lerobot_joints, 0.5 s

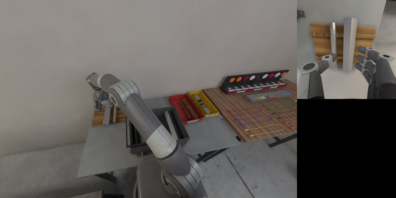R joints -34 52 1 61 -20 77 -77, 638 418 115, -1 5 -100, 1 100 5, 60, tips 0 -43 175, 30 41 178, 0 41 178, -30 41 178. Torso joints 743. Base. Camera 20 143 789, 68 -12 -72, -18 -98 0
{"j1.pos": -34.4, "j2.pos": 52.2, "j3.pos": 1.1, "j4.pos": 61.0, "j5.pos": -20.1, "j6.pos": 77.3, "j7.pos": -77.0, "grip.pos": 39, "thumb_x.pos": 0.0, "thumb_y.pos": -42.5, "thumb_z.pos": 175.3, "index_x.pos": 30.3, "index_y.pos": 40.7, "index_z.pos": 177.8, "middle_x.pos": 0.0, "middle_y.pos": 40.8, "middle_z.pos": 177.7, "ring_x.pos": -30.3, "ring_y.pos": 40.8, "ring_z.pos": 177.6, "t1.pos": 742.8, "forward.pos": 0.0, "left.pos": 0.0, "turn_left.pos": 0.0}

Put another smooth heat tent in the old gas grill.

{"j1.pos": -34.6, "j2.pos": 58.5, "j3.pos": 1.7, "j4.pos": 57.9, "j5.pos": -18.9, "j6.pos": 72.4, "j7.pos": -74.8, "grip.pos": 40, "thumb_x.pos": 0.0, "thumb_y.pos": -42.9, "thumb_z.pos": 175.4, "index_x.pos": 30.3, "index_y.pos": 40.6, "index_z.pos": 177.9, "middle_x.pos": 0.0, "middle_y.pos": 40.6, "middle_z.pos": 177.7, "ring_x.pos": -30.3, "ring_y.pos": 41.1, "ring_z.pos": 177.7, "t1.pos": 742.8, "forward.pos": -0.1, "left.pos": 0.0, "turn_left.pos": 0.0}
